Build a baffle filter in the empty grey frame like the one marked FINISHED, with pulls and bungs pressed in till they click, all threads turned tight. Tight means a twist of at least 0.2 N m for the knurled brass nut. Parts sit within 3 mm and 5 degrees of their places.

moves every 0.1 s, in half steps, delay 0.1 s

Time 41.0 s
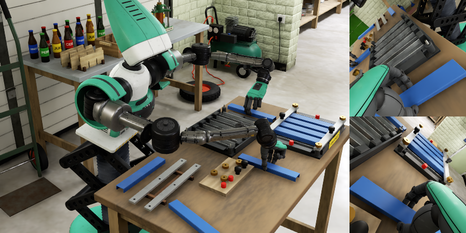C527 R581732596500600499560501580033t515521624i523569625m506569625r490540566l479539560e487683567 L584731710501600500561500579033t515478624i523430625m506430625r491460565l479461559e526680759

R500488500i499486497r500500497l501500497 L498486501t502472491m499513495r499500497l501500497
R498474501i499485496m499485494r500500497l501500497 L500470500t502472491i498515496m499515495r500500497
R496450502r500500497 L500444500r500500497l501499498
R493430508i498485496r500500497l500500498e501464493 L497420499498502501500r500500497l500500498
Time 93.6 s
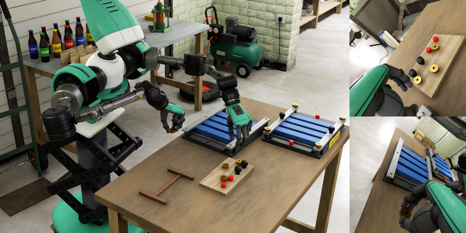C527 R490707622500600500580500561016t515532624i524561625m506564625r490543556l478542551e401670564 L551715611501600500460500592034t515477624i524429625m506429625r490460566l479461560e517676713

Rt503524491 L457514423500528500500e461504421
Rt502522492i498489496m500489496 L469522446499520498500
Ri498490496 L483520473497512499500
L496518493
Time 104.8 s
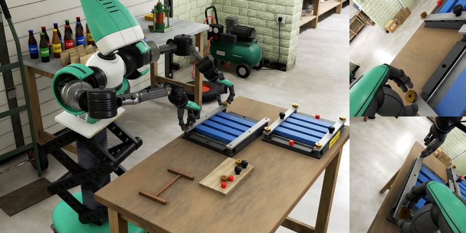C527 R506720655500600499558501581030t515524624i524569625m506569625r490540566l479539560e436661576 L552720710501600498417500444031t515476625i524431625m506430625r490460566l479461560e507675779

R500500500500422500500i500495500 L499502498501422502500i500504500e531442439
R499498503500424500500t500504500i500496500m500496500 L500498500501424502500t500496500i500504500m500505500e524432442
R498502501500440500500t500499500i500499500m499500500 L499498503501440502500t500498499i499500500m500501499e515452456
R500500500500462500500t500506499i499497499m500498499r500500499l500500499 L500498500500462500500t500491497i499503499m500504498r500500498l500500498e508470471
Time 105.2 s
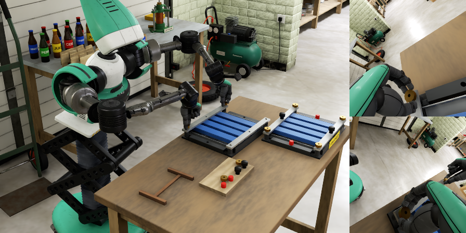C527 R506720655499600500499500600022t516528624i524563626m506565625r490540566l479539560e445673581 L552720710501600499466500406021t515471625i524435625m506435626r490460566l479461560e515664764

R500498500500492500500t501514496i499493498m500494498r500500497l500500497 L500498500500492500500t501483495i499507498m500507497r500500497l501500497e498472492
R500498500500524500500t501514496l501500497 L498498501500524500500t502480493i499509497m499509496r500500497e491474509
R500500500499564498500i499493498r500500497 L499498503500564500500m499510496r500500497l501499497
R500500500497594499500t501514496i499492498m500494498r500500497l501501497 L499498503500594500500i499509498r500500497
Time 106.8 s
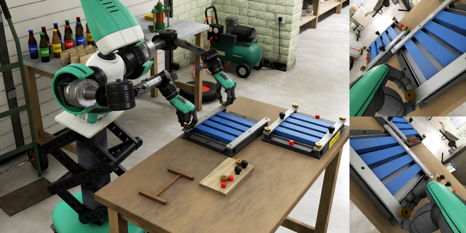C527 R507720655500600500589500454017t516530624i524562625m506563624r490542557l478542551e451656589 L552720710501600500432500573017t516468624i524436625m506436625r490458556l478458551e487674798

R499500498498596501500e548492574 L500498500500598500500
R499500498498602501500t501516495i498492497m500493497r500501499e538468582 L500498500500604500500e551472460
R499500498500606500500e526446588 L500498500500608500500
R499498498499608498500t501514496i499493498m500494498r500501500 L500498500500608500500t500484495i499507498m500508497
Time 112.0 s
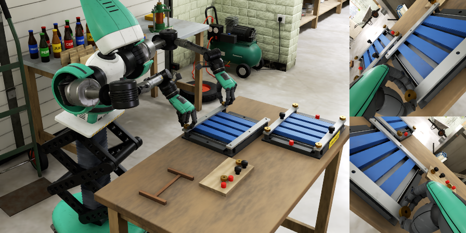C527 R506721655500600500581500441017t515531624i524564625m506563624r490542556l478542551e453657592 L552720710500600500444500583017t517468623i524436625m506437625r490457556l478458551e488673797

R500500500498602501500e543468586 L500500500500602500500e550472462
R502498499498608501500e530454588 L500498500500608500500
R502498499499610503500t503517495i498491497m500494498 L502498499500610500500t499484495m500507497
R502498499499588503500t502508498i499496499m500497499e525532539 L501498497498588501500t499493498i499504499m500504499e556476439
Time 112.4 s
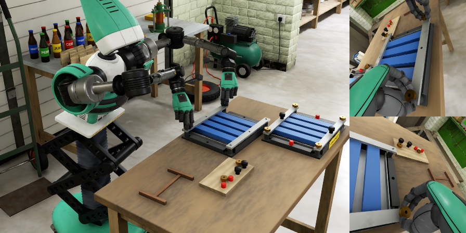C527 R507721655501600500519500402017t514531624i524563625m506562624r490543556l478542551e462651609 L552720711501600500517499599017t517468623i524436625m506437625r490457556l478458551e498668789

R500498500499556503500t501500500i500501500m500500499e517540516 L501498497501556502500t500501500i500501500m500501500
R500498500500528500500t501499500m500501500 L499498498502528499500t500501500i500499500m500499500
R500500500500510500500t501499500i500502500m500501500 Lt499501500i500498500m500498500
Rt501499500i500503500m500502500 L498500501500502500500t499501500i500498500m500497500
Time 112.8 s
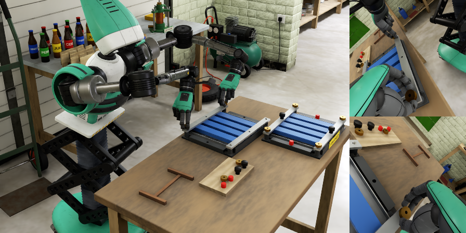C527 R507721655500600500473500404020t513529624i524564625m506564624r490543556l478542551e466657614 L552720710501600500559500581020t517471624i524435625m506436625r490457556l478458551e506664780

Rt501498500i500504500m500503500 Lt500502500i500497500m500497500
Rt501497500m500503500 Lt500503500i500499500
R498498501t501498500m500501500 Lm500498500
R498498501501490502500i500501500m500501500r500499502l501498502 L498498501500490500500t499502500i500499500r500501502l500500503
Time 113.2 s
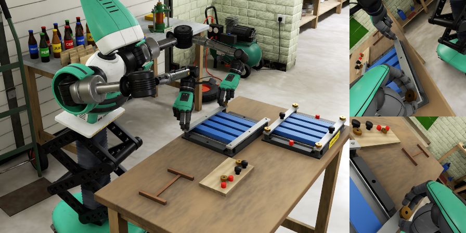C527 R507721655500600500472500404027t515526624i524568625m506567624r490543556l478542551e466657614 L552720710501600500560500580026t516473624i524433625m506433625r490457556l478458551e506665779

R498498501499476503500t500499500m500501500r500498506l500498505 L498498501500474500500m500499500r500502506l500501504
R500498500500448500500m500502501r500499505l500499504e484450495 L500498500500446500500t499501500m500499500r500501504l501502506
R498498501500416500500r500499503l500499503e468426483 L501500502500414500500t499501500i500499500r500501506l501501503e478512532
R497496499500398500500r500500502l500500502 L497500504499398498500r500501505
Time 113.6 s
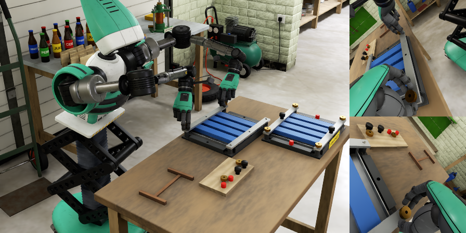C527 R507721655500600500492500400029t515525624i524569625m506568625r490541561l478540555e464653614 L552720710500600500542500591028t516475624i524432625m506431625r490459560l478460555e503666784

R497496499500394500500m501500500r500500502 L494496501498394496500r500502503l500500502
R496504497500398500500r500500502l501500502 L495502498499396498500r500500502e447540546
R499500498502402499500r500500502 L501498497499400498500r500500501
R499500498500406500500r500500502l500500502 L502500499500404500500
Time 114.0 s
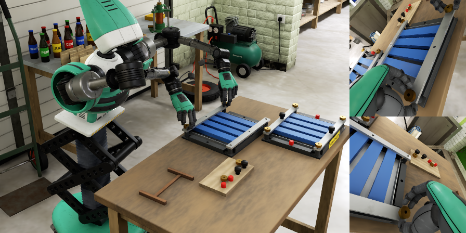C527 R506720655500600499564500423029t515525624i524569625m506569625r490541563l478539557e456646602 L552720711501600500467500594029t515475624i524431625m506431625r490460565l478460558e490671796

R499496498500406500500r500500502l500500502e442506429 L499496498500404500500
R497498499502404499500 L497498499501404497500l501501501
R499500498503402501500e437516436 L500498500501400497500
R501502497501400502500 L502500499500398500500e554466461
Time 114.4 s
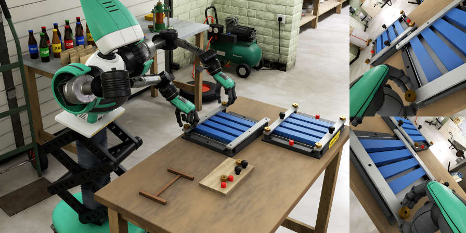C527 R506720655500600499599500485029t515525624i524569625m507569625r490541565l478539560e444648586 L552720710501600500413501549029t515475624i524431625m506431625r490460566l478460559e488673797

R503500496502408499500 L504500498500406500500
R503498496502418499500 L502500499502416499500
R502500499503424501500 L498502501503422501500
R503500501503424501500e502560483 L501500502504422503500e551458428
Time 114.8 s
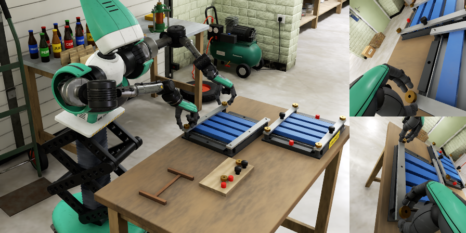C527 R506721655500600498586501551029t515525624i524569625m507569625r490541566l479539560e435651578 L552720710501600498402501482029t515475624i524431625m506431625r490460566l479461559e499666788

R503500501503422501500e512590485 L501502502504422503500
R499500498503418501500t500503500i500497500m500496500e523598497 L500500500503416501500t500497500i500503500m500504500
R499500498500406500500t500504500i500495500m500495500 L500500500501404502500t500496500i500504500m500505500
R500500500500404500500t500504500m500495500 L500500500501404502500i500504500m500505500
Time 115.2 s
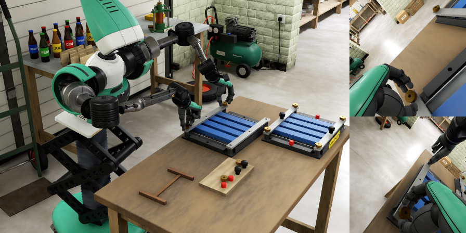C527 R506721655499600500543501590028t515525624i524568625m507568625r490541566l479539560e438668576 L552720710501600499428500430028t515475624i524432625m506432625r490460566l479461559e509659774

R501500502502428499500t500503500i500496500m499500500 L500500500501430502500t500497500i499504500e522490448
R499500503502462499500i499499499m500498499 L500500500501464502500t500499500i499501500
R498500501500498500500t501508498i499497499m500495498r500500498l500500498e507502505 L498498501503498501500t501491498i499503499m500504498r500500498l500500499e498482492
R500500500498532501500t501509497i499497499r500500497l501500497e481488485 L498498501501532502500t502484496i499506498m500507497r500500497l501500497e490484515
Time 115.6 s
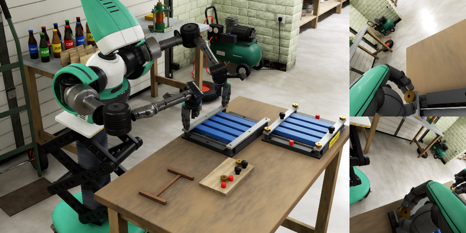C527 R506721655499600500492500600021t515529624i524564625m506565625r490541566l479539560e446675581 L552720710501600499472499404021t515472624i524436625m506435626r490460566l479461559e514658763

R499500498497570499500 L498498501500570500500t502483495i499507498m500508497
R497500499497594499500t501510497i499496499m499495498r500500497l501501497e447452464 L498498501500594500500t501483495i499509498m500509497r500500497l501499497
R498498501499594498500t501511497i499494499m499494498r500500497 L498498501500594500500t501482494i499510497m500509497r500500497
R500498500499588498500t502513496i499493498m500492497l500500498e468440487 L498498501500586500500t500480494m500509497l500500498
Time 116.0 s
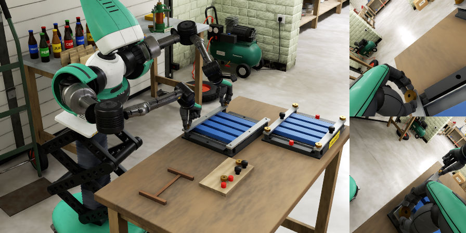C527 R506721654499600499536501593019t515531623i523564625m506564625r490541562l479539556e439669576 L552720710500600500433500426018t516470624i523436625m506437625r490460562l479461556e510657771

R500500500500584500500t502516495i499492498m500492497r500500497l500500498 L498498501500582500500t500480493r500500497l500500498
R500500500500582500500t502517494i499492497l500500498e496444509 L498498501500580500500l500500498
R500498500500582500500m500492497r500501497l500501498 L500500500498580501500t500482494r500499497l500499498
R500500500500590500500t502519494i498491497m500490496l500501498 L501500502498588501500t500484494i499509497m499508496l500499498
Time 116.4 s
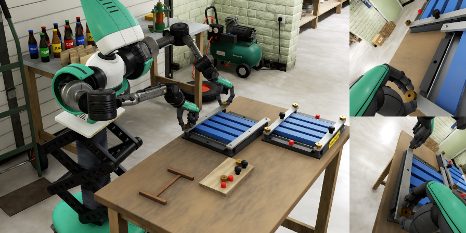C527 R506721655499600499584501554017t515531623i524563625m506563625r490541559l479540553e435658576 L552720710500600500402500479017t516469624i524437625m506437625r490460559l479460553e500663786

R500500500500598500500e548474545 L499500503500598500500t500485495i499508498m499507497
R500498500499602498500r499501499l500501499 L498500501500602500500t500484495r500499499l500499499
R500498500497600499500e564478566 L498500501498598501500t500482494i498510497m500508497e475522517
R500498500498596501500 L501500502498594501500r500499499
